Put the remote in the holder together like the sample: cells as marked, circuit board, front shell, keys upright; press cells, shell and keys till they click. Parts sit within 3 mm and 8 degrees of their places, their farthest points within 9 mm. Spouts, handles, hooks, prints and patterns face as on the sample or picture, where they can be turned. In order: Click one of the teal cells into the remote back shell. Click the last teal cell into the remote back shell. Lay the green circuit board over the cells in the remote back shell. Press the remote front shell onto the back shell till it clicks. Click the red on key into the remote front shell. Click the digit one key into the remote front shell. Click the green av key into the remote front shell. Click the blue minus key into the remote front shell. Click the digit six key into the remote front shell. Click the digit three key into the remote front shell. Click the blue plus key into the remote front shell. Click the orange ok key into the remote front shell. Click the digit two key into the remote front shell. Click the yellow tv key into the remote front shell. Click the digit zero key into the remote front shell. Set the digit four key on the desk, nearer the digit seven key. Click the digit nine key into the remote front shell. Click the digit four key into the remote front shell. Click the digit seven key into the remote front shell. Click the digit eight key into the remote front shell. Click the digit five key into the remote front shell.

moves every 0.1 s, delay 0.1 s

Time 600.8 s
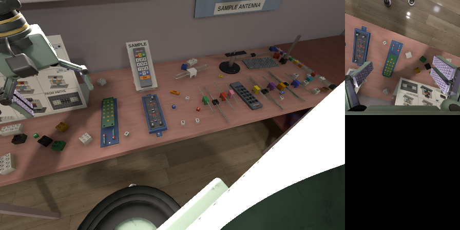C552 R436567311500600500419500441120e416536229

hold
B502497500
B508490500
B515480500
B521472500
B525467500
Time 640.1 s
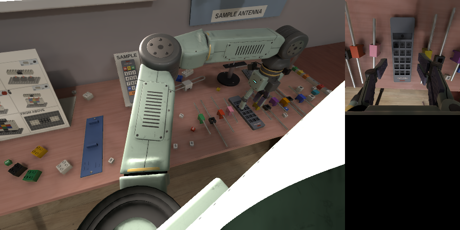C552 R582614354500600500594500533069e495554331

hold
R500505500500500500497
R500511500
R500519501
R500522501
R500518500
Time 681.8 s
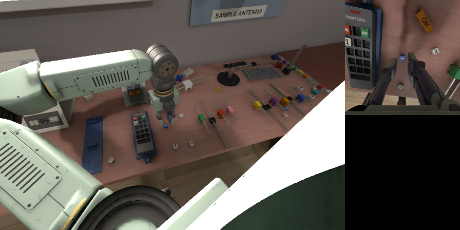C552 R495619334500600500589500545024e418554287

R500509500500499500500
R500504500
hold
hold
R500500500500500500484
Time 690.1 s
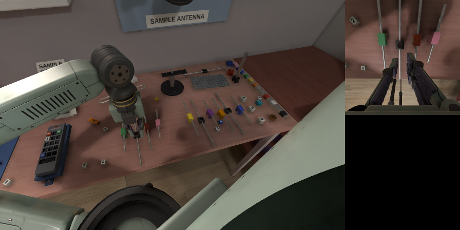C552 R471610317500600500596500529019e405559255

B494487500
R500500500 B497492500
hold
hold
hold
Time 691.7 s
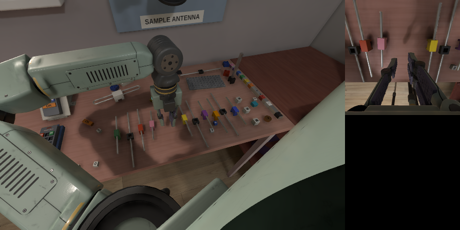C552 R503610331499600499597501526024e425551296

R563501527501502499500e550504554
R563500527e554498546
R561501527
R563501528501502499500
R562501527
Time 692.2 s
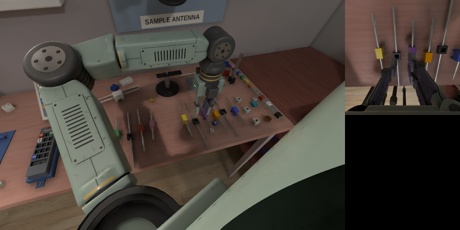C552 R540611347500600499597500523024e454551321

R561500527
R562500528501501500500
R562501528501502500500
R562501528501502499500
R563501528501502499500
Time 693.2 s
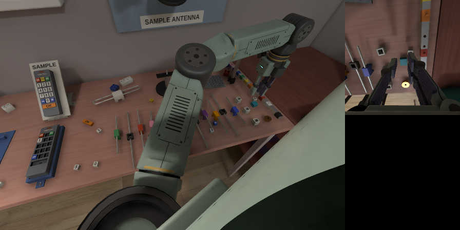C552 R598613372500600499598501519024e520560328

R503509504
R500504501501501500500
hold
hold
R500500501
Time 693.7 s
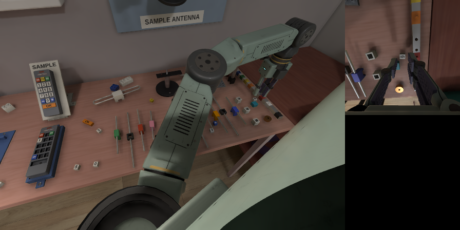C552 R599615373500600500598500518024e521561328

hold
hold
R500505500500499500500
R500510500
R500515500500499500500
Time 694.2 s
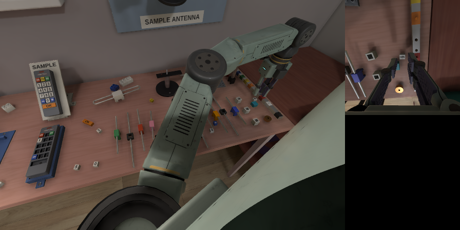C552 R599616373500600500598500519024e521562328

R500517500500499500500
R500514500
R500509501
R500504500
hold
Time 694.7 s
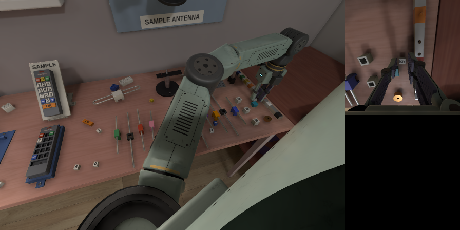C552 R599623373500600500598500520024e521565329

hold
hold
R500500500500500500485
hold
hold
hold
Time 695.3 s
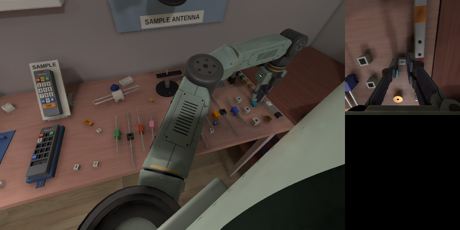C552 R599623373500600500598500520016e521565329

hold
hold
R500500500500500500493
hold
hold
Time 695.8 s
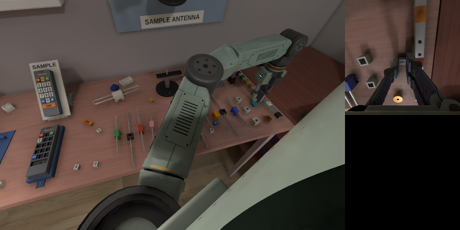C552 R599623373500600500598500520015e521565329

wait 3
R500493500
R499484500
R496471499500499500500
R488465497500497500500
R468473491500492500500
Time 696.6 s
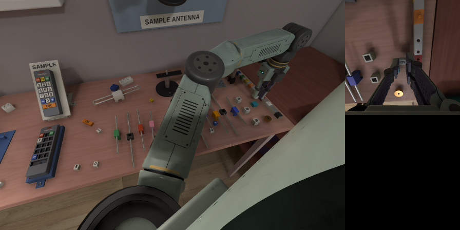C552 R598615373500600500598500521015e519560328

R446488484500488500500
R435498481499485500500
R435500480498485500500e428483497
R436501480498485500500e432490493
R434500480499485501500e432501491
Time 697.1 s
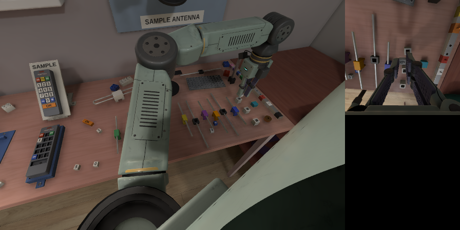C552 R570609364500600501591499542015e482551329

R432500480499485501500e434503487
R433500480499485500500
R435501480498485500500
R434501480499484501500
R436501480499485501500e444510469
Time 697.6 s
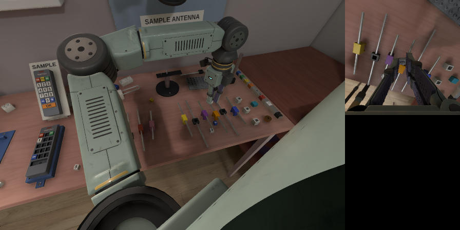C552 R532609352500600501574499568015e448549316

R434500480499485500500e443518465
R433501481499485500500e446514458
R433500481499484501500e451505451
R435500480499485501500
R434500480499485500500
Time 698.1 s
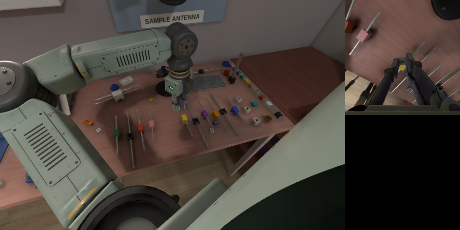C552 R497609342500600501552500585015e421555293

R435500480499485500500
R436500481499485500500e473501439
R435501481499485501500e479500439
R435500481499485501500e483504440
R435500481500485500500
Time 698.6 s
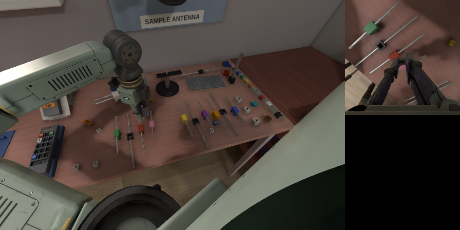C552 R466609332500600500530500595015e407557260

R433500481500485500500
R434500480500485501500
R435500480499485501500
R435500481499485501500e501507463
R434501481500485501500e502509466
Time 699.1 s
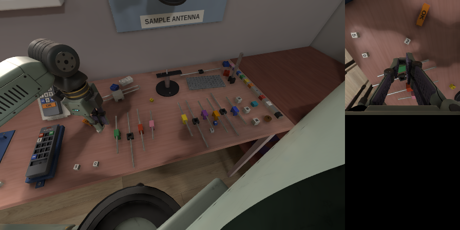C552 R431609321501600500503500600015e405560234

R435501481500485501500
R436500481500485501500
R444501484500487501500
R454503487500490501500
R471507492500494500500
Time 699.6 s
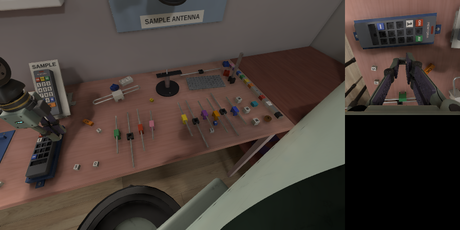C552 R399609311501600500477500597015e407563222

R488511497500497500500
R497509500
hold
hold
R500502501
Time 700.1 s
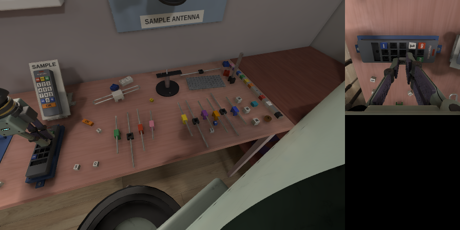C552 R394613310501600500473500596015e407565221

R499504501
R499505501
R500505501500500501500
R500505500
R500507500
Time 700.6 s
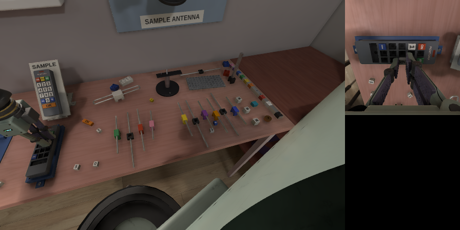C552 R393614310500600500473500596015e406565222

R500509500
R500510501
hold
hold
R500502501
R500500501500500500510
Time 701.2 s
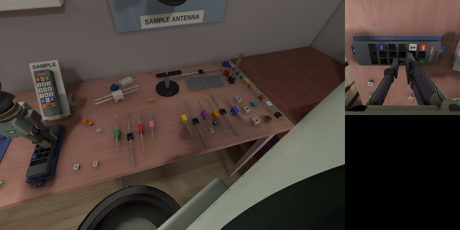C552 R394616310500600500473500596015e406566222

R500500501500500500506
hold
hold
R500499500
R501494500
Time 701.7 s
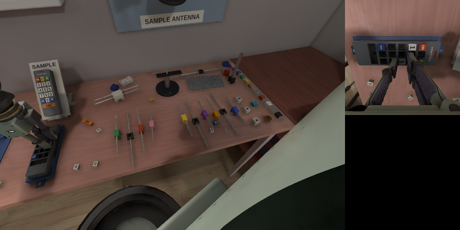C552 R394616310500600500473500596021e406566222

R503488500500503500503
R514487502500514500500
R527491503500526500500e499502503
R539495505500536500500
R545498506500542500500e500493505
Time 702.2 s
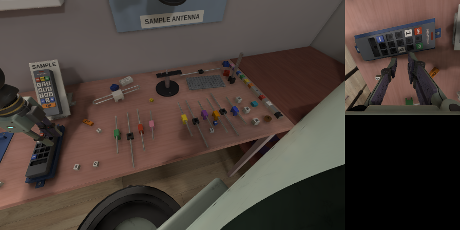C552 R407611312500600500515500599024e406565222

R548500506500545500500e501488507
R547501505499544499500e498497510
R548501505499545499500e495507515
R546500506500544499500
R547500506500544499500
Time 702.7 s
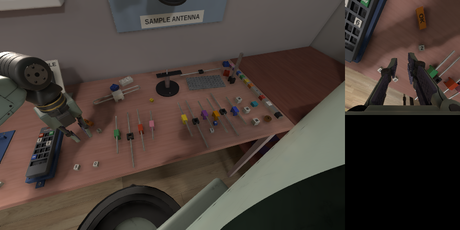C552 R432611315499600500583501556024e405564229

R548500506500545499500
R547500506500544500500e500488525
R548500506500545500500e501487529
R548500505500544499500
R548500506500545499500
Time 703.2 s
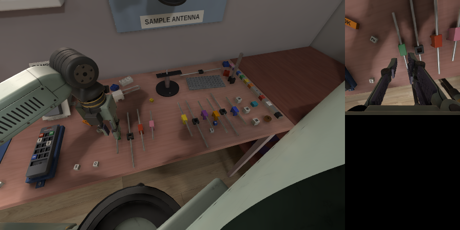C552 R455611318499600500599501485024e404562245

R546500506500544499500
R547500506500545499500
R547500506500544499500
R548500506500545500500
R547500506500545500500
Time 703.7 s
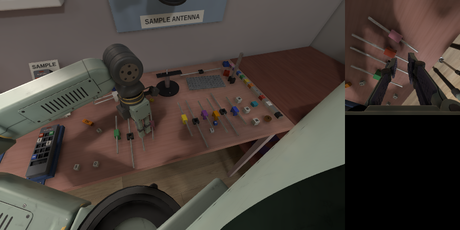C552 R480611321499600500557501417024e407564270

R548500506500545499500
R547500506500544499500e523493546
R547501506500544500500e527489545
R547500505500544500500e529496545
R547500505500544499500
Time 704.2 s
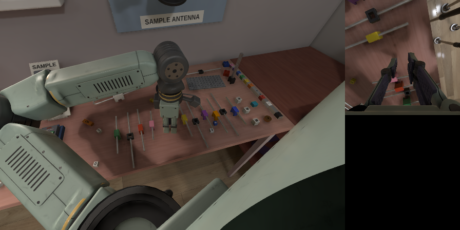C552 R508611325499600500469500405024e421562296

R547500506500545499500
R547500506500545500500
R548500506500545500500
R547500506500544499500
R542502505500539499500e538499525
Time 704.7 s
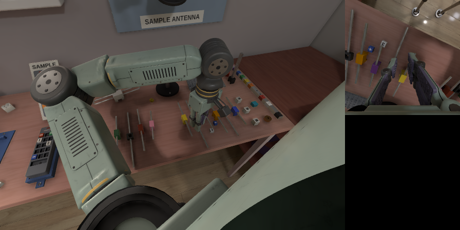C552 R531611327500600500413499451024e442566318

R535504504500533499500e531490516
R522507503501521499500
R510510501501510499500
R502508500500503499500
R500503500500501500500
